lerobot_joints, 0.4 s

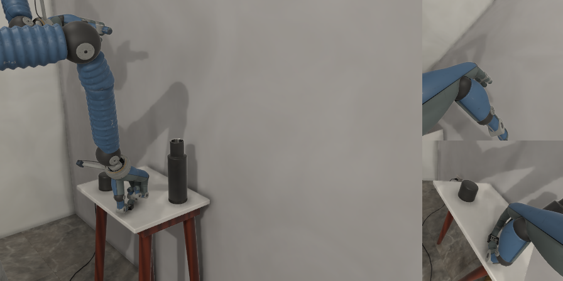R joints 98 -2 21 90 -10 20 -32, 648 7 683, 0 0 -100, 74 67 0, 7, tips 30 50 176, 33 96 178, 11 70 107, -19 66 95. L joints 144 19 44 138 54 104 46, 650 245 1338, 99 -7 -14, -7 -100 0, 154, tips 27 17 196, 37 -167 198, 7 -168 200, -22 -169 194. Torso joints 313. Camera 286 -1390 1441, 43 84 -32, 89 -45 1
{"right_j1.pos": 98.5, "right_j2.pos": -2.1, "right_j3.pos": 21.2, "right_j4.pos": 89.9, "right_j5.pos": -10.3, "right_j6.pos": 20.4, "right_j7.pos": -32.1, "right_grip.pos": 5, "right_thumb_x.pos": 29.7, "right_thumb_y.pos": 50.0, "right_thumb_z.pos": 176.1, "right_index_x.pos": 32.5, "right_index_y.pos": 96.3, "right_index_z.pos": 178.4, "right_middle_x.pos": 11.1, "right_middle_y.pos": 69.7, "right_middle_z.pos": 106.9, "right_ring_x.pos": -18.7, "right_ring_y.pos": 66.2, "right_ring_z.pos": 94.9, "left_j1.pos": 144.1, "left_j2.pos": 19.5, "left_j3.pos": 44.3, "left_j4.pos": 137.8, "left_j5.pos": 53.9, "left_j6.pos": 103.8, "left_j7.pos": 45.6, "left_grip.pos": 100, "left_thumb_x.pos": 26.6, "left_thumb_y.pos": 17.4, "left_thumb_z.pos": 196.3, "left_index_x.pos": 37.0, "left_index_y.pos": -167.1, "left_index_z.pos": 198.5, "left_middle_x.pos": 7.1, "left_middle_y.pos": -167.8, "left_middle_z.pos": 199.5, "left_ring_x.pos": -22.0, "left_ring_y.pos": -168.6, "left_ring_z.pos": 193.6, "t1.pos": 313.4}

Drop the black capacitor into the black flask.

{"right_j1.pos": 99.4, "right_j2.pos": 3.4, "right_j3.pos": 24.7, "right_j4.pos": 92.9, "right_j5.pos": -11.1, "right_j6.pos": 21.3, "right_j7.pos": -32.5, "right_grip.pos": 0, "right_thumb_x.pos": 30.5, "right_thumb_y.pos": 55.3, "right_thumb_z.pos": 174.7, "right_index_x.pos": 33.2, "right_index_y.pos": 91.5, "right_index_z.pos": 176.9, "right_middle_x.pos": 11.1, "right_middle_y.pos": 70.8, "right_middle_z.pos": 101.8, "right_ring_x.pos": -18.7, "right_ring_y.pos": 68.7, "right_ring_z.pos": 90.0, "left_j1.pos": 143.8, "left_j2.pos": 19.3, "left_j3.pos": 44.2, "left_j4.pos": 137.9, "left_j5.pos": 53.8, "left_j6.pos": 104.0, "left_j7.pos": 46.0, "left_grip.pos": 100, "left_thumb_x.pos": 26.6, "left_thumb_y.pos": 17.4, "left_thumb_z.pos": 196.3, "left_index_x.pos": 37.0, "left_index_y.pos": -167.1, "left_index_z.pos": 198.5, "left_middle_x.pos": 7.1, "left_middle_y.pos": -167.8, "left_middle_z.pos": 199.5, "left_ring_x.pos": -22.0, "left_ring_y.pos": -168.6, "left_ring_z.pos": 193.6, "t1.pos": 316.5}
